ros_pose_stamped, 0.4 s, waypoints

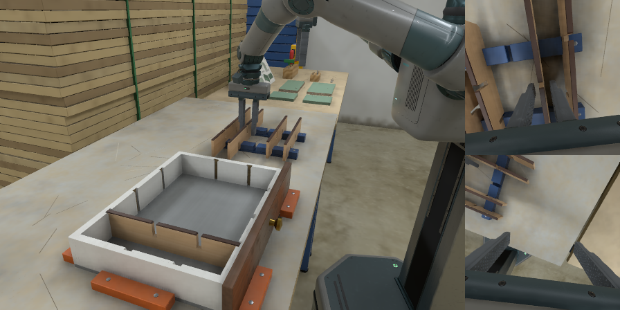R 412 -323 243, 0 0 -100, 0 -100 0, 128. L 594 -75 38, 0 0 -100, 96 -27 0, 30. Base. Camera 562 974 426, 7 -91 -42, -100 -9 1
right_pose: {position: {x: 0.4115, y: -0.3227, z: 0.2428}, orientation: {x: -1.000, y: 0.000, z: 0.001, w: 0.001}}
right_gripper: {position: 0.1280}
left_pose: {position: {x: 0.5938, y: -0.0754, z: 0.0382}, orientation: {x: 0.796, y: 0.606, z: -0.001, w: 0.001}}
left_gripper: {position: 0.0296}
base: {forward: 0.0000, left: 0.0000, turn_left: 0.000}

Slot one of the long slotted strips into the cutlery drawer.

right_pose: {position: {x: 0.4114, y: -0.3227, z: 0.2428}, orientation: {x: -1.000, y: 0.000, z: 0.001, w: 0.001}}
left_pose: {position: {x: 0.5941, y: -0.0753, z: 0.0338}, orientation: {x: 0.796, y: 0.605, z: -0.001, w: 0.002}}
base: {forward: 0.0000, left: -0.0001, turn_left: 0.000}
